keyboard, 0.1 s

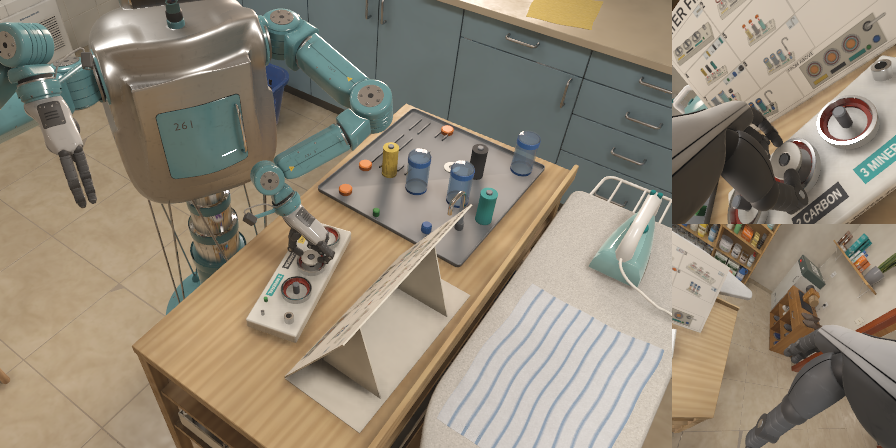R -430 699 792, 0 100 0, 43 0 -90, 96, tips 15 -12 123, 21 106 124, 4 106 125. L -62 1091 946, 0 100 -4, -91 2 41, 22, tips 17 -21 107, 17 -72 108, 6 -45 63. Base. Camera 1142, 0 72 70, 100 0 0

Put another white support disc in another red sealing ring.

L> f3 x15
